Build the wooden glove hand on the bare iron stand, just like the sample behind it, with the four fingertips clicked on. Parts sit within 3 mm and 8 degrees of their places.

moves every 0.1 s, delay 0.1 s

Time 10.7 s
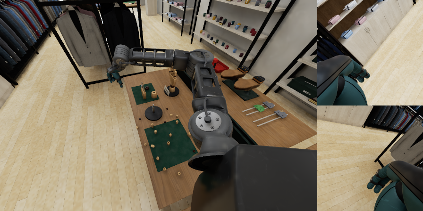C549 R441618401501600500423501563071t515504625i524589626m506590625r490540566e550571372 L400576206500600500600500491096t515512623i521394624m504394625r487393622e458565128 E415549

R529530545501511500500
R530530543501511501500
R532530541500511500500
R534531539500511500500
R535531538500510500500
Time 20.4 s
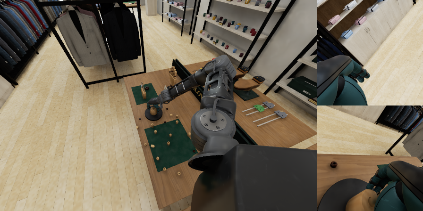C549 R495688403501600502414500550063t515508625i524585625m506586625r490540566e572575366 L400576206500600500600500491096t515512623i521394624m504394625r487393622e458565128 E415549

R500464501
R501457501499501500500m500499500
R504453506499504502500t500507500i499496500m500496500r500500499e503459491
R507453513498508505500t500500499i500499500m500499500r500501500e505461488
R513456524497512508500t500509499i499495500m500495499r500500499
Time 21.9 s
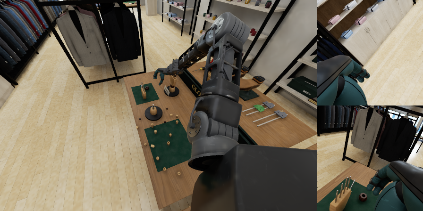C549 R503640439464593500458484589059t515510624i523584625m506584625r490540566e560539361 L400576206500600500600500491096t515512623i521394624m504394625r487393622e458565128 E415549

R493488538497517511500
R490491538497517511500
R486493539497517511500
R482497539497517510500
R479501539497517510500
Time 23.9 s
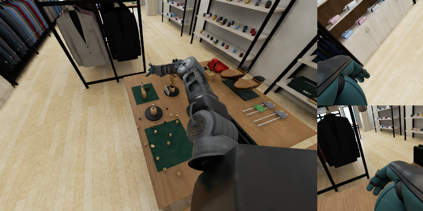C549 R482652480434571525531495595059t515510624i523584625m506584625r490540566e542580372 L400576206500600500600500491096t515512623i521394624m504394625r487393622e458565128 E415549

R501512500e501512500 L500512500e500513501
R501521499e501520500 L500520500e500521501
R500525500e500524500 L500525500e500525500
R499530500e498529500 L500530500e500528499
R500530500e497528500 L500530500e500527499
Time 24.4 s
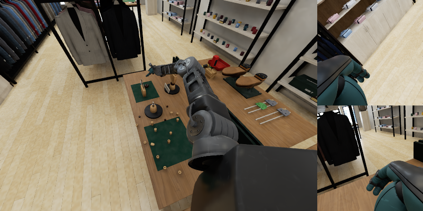C549 R478645480434571526531495595059t515510624i523584625m506584625r490540566e537572372 L395570206500600500600500491096t515512623i521394624m504394625r487393622e452557128 E415549

R500525500e499523500 L500525500e500523499
R500521500e500521500 L500521500e500521500
R500520500e501520500 L500520500e500521500
R500520500e501520500 L500520500e500521500
R500521500e500521500 L500522500e500521500
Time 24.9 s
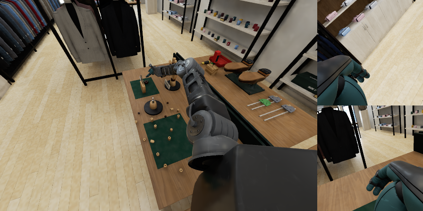C549 R476651479434571525530495595059t515510624i523584625m506584625r490540566e536577371 L396575204500600500600500492096t515512623i521394624m504394625r487393622e455562126 E415549

R500521500e500521500 L500521500e500521500
R500521500e500521500 L500521500e500521500
R500518500e502519500 L500517500e500520501
R500513500e503515500 L500513500e499517502
Re502508500
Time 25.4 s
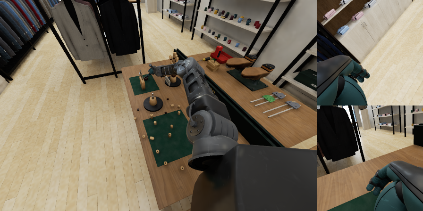C548 R475651479434571525531495595059t515510624i523584625m506584625r490540566e535578371 L394575204500600500600500492096t515512623i521394624m504394625r487393622e452563126 E415549

L500501500
hold
hold
L500501500
R499502499
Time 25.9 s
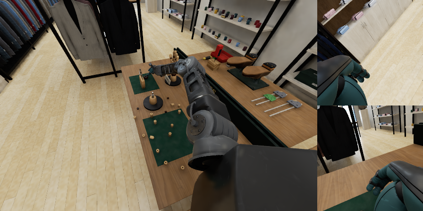C549 R478648480434571525531495595059t515510624i523584625m506584625r490540566e539576372 L397573205500600500600500491096t515512623i521394624m504394625r487393622e455562128 E415549

R494509497
R489516495
R488521497
R489522501t500506500i500494500m500494500
R492519503t500512500i500488500m500488500
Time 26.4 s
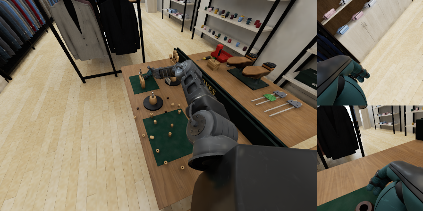C549 R475655479434571525531495595059t515510624i523584625m506584625r490540566e536580372 L397573205500600500600500491096t515512623i521394624m504394625r487393622e455562128 E415549

R493513503t500512500i500488500m500488500
R496506502t500511500i500488500m500488500
Rt500506500i500495500m500495500
Rt500503499i500499499m500499499r500500499
Rt501511497i499497498m500497498r500500497
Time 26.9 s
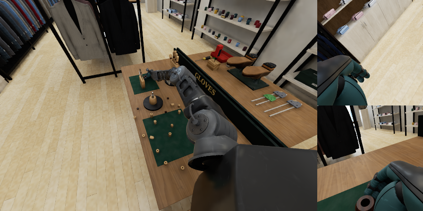C549 R473659480434570526531495595037t515519625i524571626m506571626r490540566e530587371 L397573205500600500600500491096t515512623i521394624m504394625r487393622e455562127 E415549

R499502499t501517496i499493498m500494497
Rm499492498r500500497
Rt500516497i499490499m499491498r500500497
Rt500514497i499491499m500492498r500500497
Rt501516496i499491498r500500497
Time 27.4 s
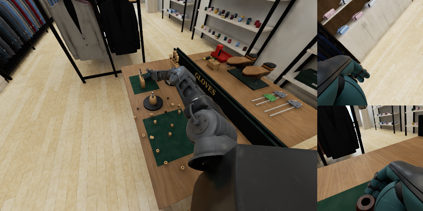C549 R472659480434570526531495595035t515521624i524571625m506571625r490540562e530587371 L397573205500600500600500491096t515512623i521394624m504394625r487393622e455562127 E415549

Rt501517496m500492498r500500497
hold
Rr500501497
hold
R500498499e498495500 L500496500e500496500
R500491499r500501499e498489500 L500490500e500489500
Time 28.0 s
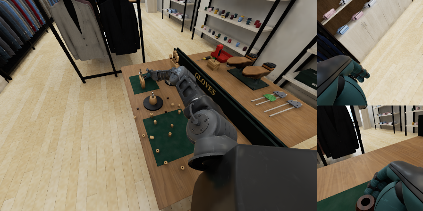C549 R472659480434570525531495595035t515521624i524571625m506571625r490541557e530587371 L397573205500600500600500491096t515512623i521394624m504394625r487393622e455562127 E415549

R500483500t501514497i499493499m500493498e499481500 L500482500e500482500
R500476500t501511498i499495499m500494498r500502499e502476501 L500477500e500478500
R500470500e504471502 L500471500e500474501
R500471500i499494499e503471501 L500472500e500474501
R500475500e500475500 L500475500e500476500
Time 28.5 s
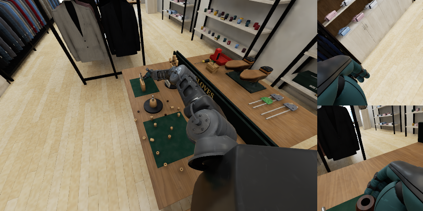C549 R472656479434571525531495595035t515521624i524571625m506571625r490543556e530585370 L397569204500600500600500492096t515512623i521394624m504394625r487393622e455561127 E415549

R500478500e499477500 L500477500e500477500
R501478500e499478500 L500478500e500477500
R500476500e500476500 L500477500e500477500
R500476500e500476500 L500477500e500476500
R500476500e500476500 L500476500e500476500
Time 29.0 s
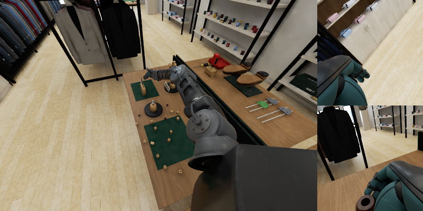C548 R472655479434571525531495595035t515521624i524571625m506571625r490543555e530584371 L395568205500600500600500491096t515512623i521394624m504394625r487393622e453559128 E415549

R500478500e499478500 L500478500e500477499
R500482500e497481499 L500481500e501479499
R500488500e496488499 L500488500e501484498
hold
hold
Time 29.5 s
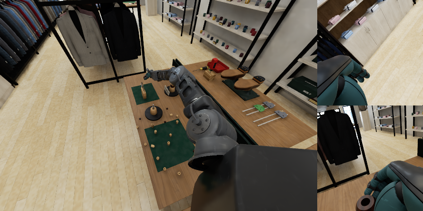C549 R477662480434571526531495595035t515521624i524571625m506571625r490543555e533590371 L400576206500600500600500491096t515512623i521394624m504394625r487393622e458565128 E415549

hold
hold
hold
R500490497500499500500
R498478494500498500500
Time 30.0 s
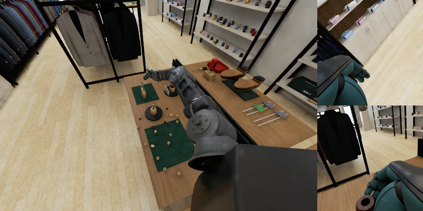C549 R476663480434571525531495595035t515521624i524571625m506571625r490543555e533591371 L400576206500600500600500491096t515512623i521394624m504394625r487393622e458565128 E415549

R497463489500494500500
R494458484500490500500
R495463482500489500500t500513498
R495472482500490500500t501514497i499493498m500493498
R496477482499491501500t501516496i499492498
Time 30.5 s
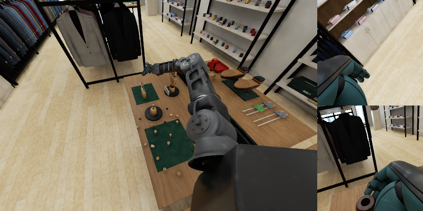C549 R474646473431571517519494598035t515521624i524571625m506571625r490543555e545576372 L400576206500600500600500491096t515512623i521394624m504394625r487393622e457565128 E415549

R497478480499489501500t501512498i499494499m500494499
R498477470500486500500e505457494
R499479459500482500500m500494498e504452491
R502484451500480500500e507456490
R507493449499479500500t501514497m500493498
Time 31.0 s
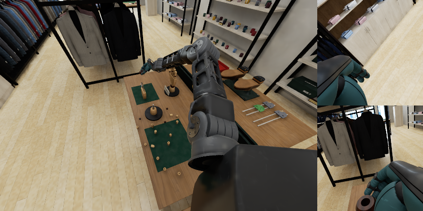C549 R472634458429571501495494600035t515521624i524570625m506571625r490543555e550559370 L400576206500600500600500491096t515512623i521394624m504394625r487393622e458565128 E415549

R511504452499480500500t501516496i499493498
R515510454499480500500t501517496i499492498m500492497
R517514455499480500500
R520518456499480500500
R522521457499481500500
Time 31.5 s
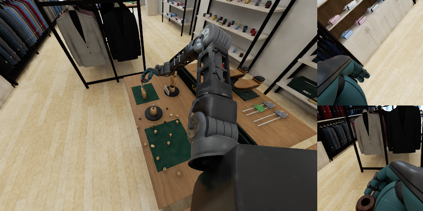C549 R478638433433571476462495592034t515521624i524570625m506571625r490543555e553547366 L400576206500600500600500491096t515512623i521394624m504394625r487393622e457565128 E415549

R523525457499481500500
R523527459499482500500
R523529461500484500500
R523529465500488500500t501516497m500492498
R520528470500492500500t501511498i499494499m500494499
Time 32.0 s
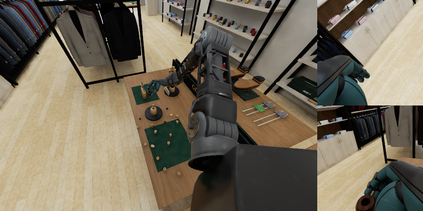C549 R490651412444571458436495577034t515521624i524570625m506571625r490543555e555548366 L400576206500600500600500491096t515512623i521394624m504394625r487393622e458565128 E415549

R514524479
R508518488
R504509496m500494498
R501503499
hold
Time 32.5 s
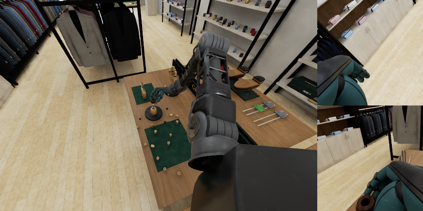C549 R496660404446571455432495574035t516521624i524571625m506571625r490543555e555553368 L400576206500600500600500491096t515512623i521394624m504394625r487393622e458565128 E415549

hold
hold
R500510501499500502500
R499519502498500504500
R499521501498500503500
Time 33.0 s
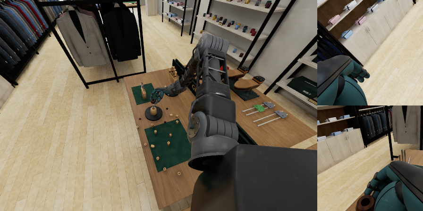C549 R496662404445570454432495574035t516521624i524570625m506571625r490543555e555554368 L400576206500600500600500491096t515512623i521394624m504394625r487393622e457565128 E415549

R500516500
R500512500
R500510500
R500506500
hold
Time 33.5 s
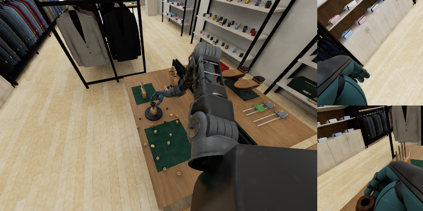C549 R495669404443568453432494574035t516521624i524570625m506571625r490543555e552562370 L400576206500600500600500491096t515512623i521394624m504394625r487393622e457565128 E415549

hold
R500507501
R500514500
R500519500
R500519500t499509498i499496499m500496498
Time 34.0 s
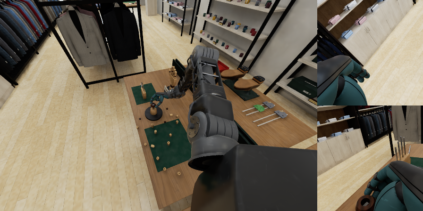C549 R495673404443568453433494574035t516521624i524570625m506571625r490543555e551565371 L400576206500600500600500491096t515512623i521394624m504394625r487393622e457565128 E415549

R500517500t500503500i500499500m500499500
R500513500t500499500i500501500m500501500
R500507500t501497500i500503500m500503500
Rt501495500i500505500m500505500
Rt500490500i500511500m500511500r500498504
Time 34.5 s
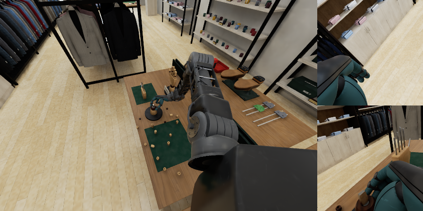C549 R495680404443568453433494574040t516518624i524573625m506573625r490543555e549572372 L400576206500600500600500491096t515512623i521394624m504394625r487393622e458565128 E415549

Rt499494500i500509500m500508500r500497506
Ri500505500r500498507
Rr500499506
R501498501r500500504 L500501498t500495501i500505501m500506500r500506500
R506492506r500500503 L499504489499501501500t500489501i500512501m500512500r500512500
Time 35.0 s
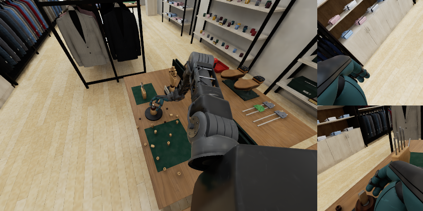C549 R495680404443568453433494574056t515511624i524582625m506582625r490540564e549572372 L400576206500600500600500491096t515512623i521395624m504394625r488393622e458565128 E415549

R512483510 L497509478497503502500t500487501i500514501m500512500r500512500
R515471512502500497500 L495515466495506503500t500487500i500512500m500512500r500512500
R513461509505500494500e514458492 L494520458493508504500t500488500i500511500m500512500r500512500
R501455498509500490500e519444485 L494524453491509505500t500494500i500503500m500502500r500507500
R488454484511500487500 L494527452490510505500t501478498i500512499m500507499r500505500
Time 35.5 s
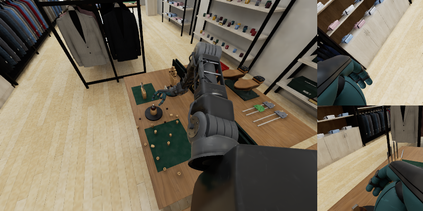C549 R501667408447573457433495574056t515511624i524582625m506582625r490541566e553562370 L397583191495600492598504482064t515493624i521414626m504413625r488413622e463569118 E415549

R479458476512500485500 L494529451489512505500t500493500i500504500m500502500
R476463474512499485500 L493529452489513506500t501478497i500514499m500510499r500502500
R475467474512499485500 L494531453489513507500t499509500i500496500m500501500
R476470474512499485500e527479478 L494531455489512507500i500495500e536506474
R479475476510500487500e542502485 L496527461490511506500t499514501
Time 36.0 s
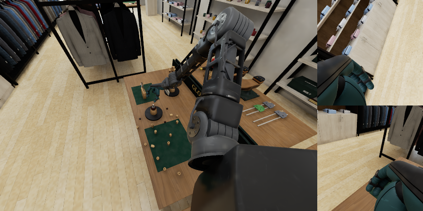C549 R491647397469592475431497573056t515511624i524582625m506582625r490541566e561535358 L394597166481595476591508460044t515480624i521422625m504419625r488416622e479576102 E415549

R483480480508500490500e545520491 L497522468491509505500
R485483484507500491500e532522496 L497520473493508504500
R481481480507499490500e515515500 L496523471492509504500
R474475474510500488500 L495528463490511506500
R470470468511500488500 L495534457489512507500
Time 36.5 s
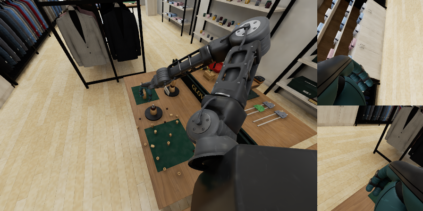C549 R482637387487599489431499572056t515511624i524582625m506582625r490541566e578540354 L391609149468588466582508444058t515490624i521417625m504417625r488416622e493577094 E415549

R469468466509500490500 L495537455489512506500
R468468466505500493500 L495538457489512506500
R468468466 L495539458489511506500
R468469465 L495538459491510506500
R468469465 L495536461492509505500
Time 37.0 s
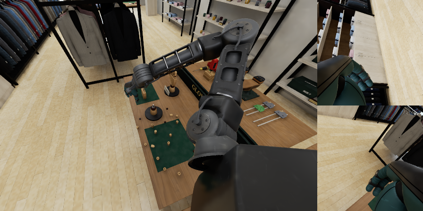C549 R466621370500600500431500572056t515511624i524582625m506582625r490541566e571542359 L388628127451576458568504427058t515490624i521417625m504417625r488416622e506578089 E415549

R468470466 L496531467494507504500
R470471469 L497523476496505502500
R475476474 L498515485497503501500
R481482480
R488489487
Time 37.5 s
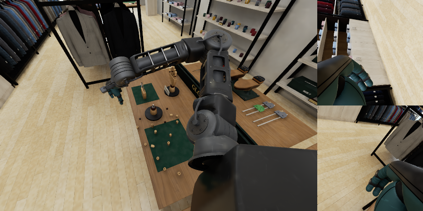C549 R452607355500600500431500572056t515511624i524582625m506582625r490541566e557552367 L387640113443570457560500420058t515490624i521417625m504417625r488416622e509579088 E415549

hold
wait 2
L500500500
hold
R499500500
hold
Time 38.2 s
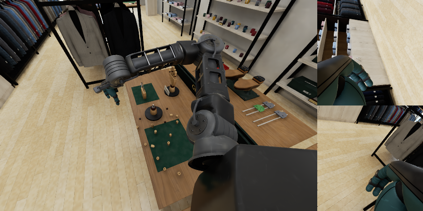C549 R449605352500600500431500572056t515511624i524582625m506582625r490541566e552556369 L387640114443570457560500420058t515490624i521417625m504417625r488416622e509579088 E415549

hold
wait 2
B500500497
B500500492
B500500485
B500500479
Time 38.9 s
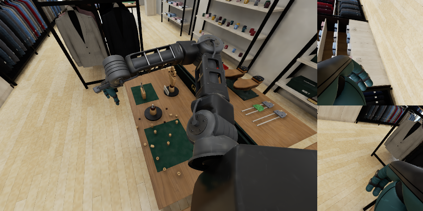C549 R450605353500600500431500573056t515511624i524582625m506582625r490541566e554556369 L386640115443570458560500420058t515490624i521417625m504417625r488416622e507579089 E415549

B500500473
B500500467
B500500461
B500500455
B500500450
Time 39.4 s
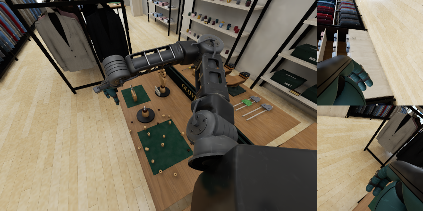C548 R451602351500600500432500573056t515511624i524582625m506582625r490541566e554553366 L386637112442570458559500419058t515490624i521417625m504417625r488416622e508576086 E415549

B500500444
B500500440
B500500435
B500500431
B500500427
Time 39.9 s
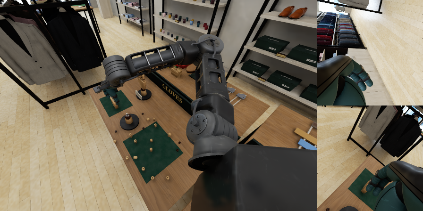C549 R452602355499600500433500575056t515511624i524582625m506582625r490541566e559554367 L380637118441570459557500418058t515490624i521417625m504417625r488416622e498577089 E415549

B500500423
B500500420
B500500417
B500500415
B500500412
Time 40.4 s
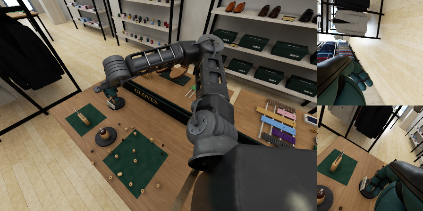C549 R449601354499600500433500575056t515511624i524582625m506582625r490541566e552552367 L377636118441570459557500418058t515490624i521417625m504417625r488416622e499575088 E415549

B500500411
B500500410
B500500409
B500500408
B500500409
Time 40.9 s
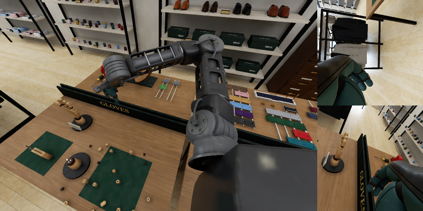C548 R447602355499600499434500575056t515511624i524582625m506582625r490541566e550554368 L374638119441570460557500418058t515490624i521417625m504417625r488416622e495577089 E415549

B500500410
B500500410
B500500411
B500500413
B500500416
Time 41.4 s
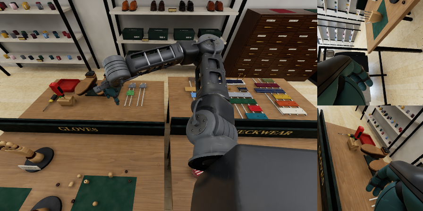C548 R444604353499600499433500574056t515511624i524582625m506582625r490541566e547556367 L375640115442570459558500419058t515490624i521417625m504417625r488416622e496579087 E415549

B500500419
B500500422
B500500425
B500500429
B500500433
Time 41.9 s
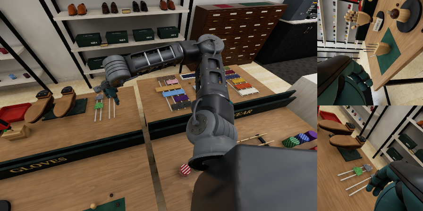C549 R449599354499600499432500573056t515511624i524582625m506582625r490541566e552551369 L383635116443570458559500419058t515490624i521417625m504417625r488416622e505574089 E415549

B500500438
B500500443
B500500448
B500500453
B500500458
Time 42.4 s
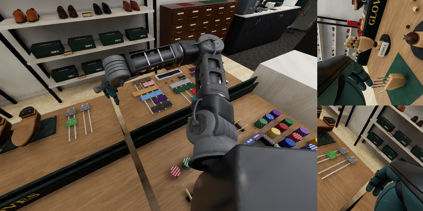C549 R449602352499600500432500573056t515511624i524582625m506582625r490541566e552554367 L382638114442570458559500419058t515490624i521417625m504417625r488416622e503577087 E415549

B500500464
B500500470
B500500476
B500500482
B500500489
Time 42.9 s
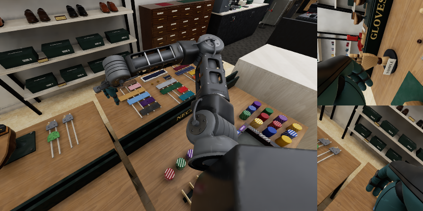C549 R446603352500600500430500572056t515511624i524582625m506582625r490541566e548555369 L384639113443570457561500421058t515490624i521417625m504417625r488416622e507578088 E415549

hold
hold
hold
hold
hold
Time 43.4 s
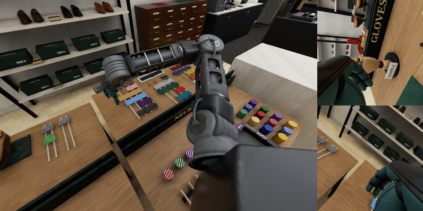C549 R445603351500600500430500571056t515511624i524582625m506582625r490541566e547555369 L385639112443570457561500421058t515490624i521417625m504417625r488416622e508578088 E415549

E504500
E517501
E538502
E564503
E591505
E616506
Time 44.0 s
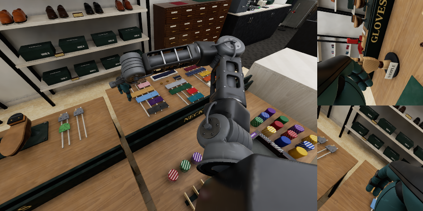C549 R461601356500600500440500580056t515511624i524582625m506582625r490541566e565553361 L371637126438570464550500414058t515490624i521417625m504417625r488416622e489576087 E424549

E639508
E657508
E671509
E681510
E686510
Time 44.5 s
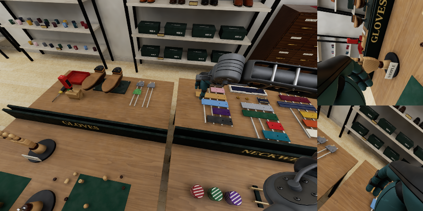C551 R550600353500600500506500600056t515511624i524582625m506582625r490541566e632552289 L332636236430570513483500402058t515490624i521417625m504417625r488416622e397575129 E467552

E686510
E681510
E671509
E656509
E637507
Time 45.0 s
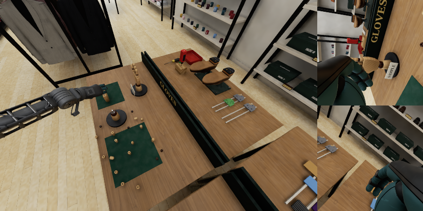C554 R633604262500600500585500553056t515511624i524582625m506582625r490541566e628556158 L411639371470570565410500457058t515490624i521417625m504417625r488416622e362579257 E521554

E614506
E588505
E560503
hold
hold
